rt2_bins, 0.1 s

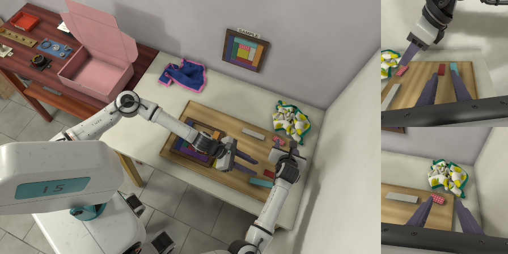R 777 -245 75, 68 31 -66, 41 -91 0, 62. L 602 -218 78, 47 -69 -54, -83 -56 0, 36. Base. Camera 162 -316 1131, 32 34 -89, 74 -68 0

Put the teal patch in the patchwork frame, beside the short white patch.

0 128 128 128 128 128 127 131 127 116 124 128 128 127 183 128 128 128
